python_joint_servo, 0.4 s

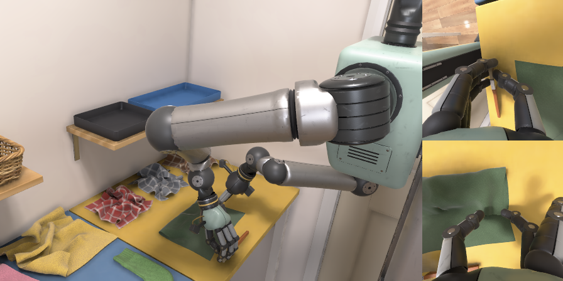R joints -5 3 -38 107 60 -69 67, 470 -89 847, 47 -1 -88, 0 -100 1, 30, tips 0 -25 145, 23 101 130, 0 23 147, -23 100 131. L joints 74 18 -117 89 -70 10 -28, 339 117 830, -46 6 -89, 88 -13 -46, 2, tips 0 8 144, 23 0 144, 0 -12 147, -23 -9 146. Torso joints 856. Base. Camera -24 854 1549, 47 -79 -41, -84 -54 8
right.servo_j([-0.085, 0.048, -0.668, 1.866, 1.039, -1.202, 1.170])
right.gripper.move(0.030)
right.move_thumb(0.000, -0.025, 0.145)
right.move_index(0.023, 0.101, 0.130)
right.move_middle(0.000, 0.023, 0.147)
right.move_ring(-0.023, 0.100, 0.131)
left.servo_j([1.293, 0.319, -2.043, 1.547, -1.223, 0.176, -0.485])
left.gripper.move(0.002)
left.move_thumb(0.000, 0.008, 0.144)
left.move_index(0.023, 0.000, 0.144)
left.move_middle(0.000, -0.012, 0.147)
left.move_ring(-0.023, -0.009, 0.146)
torso.move(0.856)
base.move(0.000, 0.000, 0.000)

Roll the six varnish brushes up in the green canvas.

right.servo_j([-0.085, 0.049, -0.669, 1.867, 1.041, -1.202, 1.169])
right.move_thumb(0.000, -0.024, 0.145)
right.move_index(0.023, 0.103, 0.130)
right.move_ring(-0.023, 0.103, 0.128)
left.servo_j([1.290, 0.317, -2.044, 1.544, -1.221, 0.174, -0.485])
left.gripper.move(0.000)
left.move_thumb(0.000, 0.009, 0.144)
left.move_ring(-0.023, -0.010, 0.146)
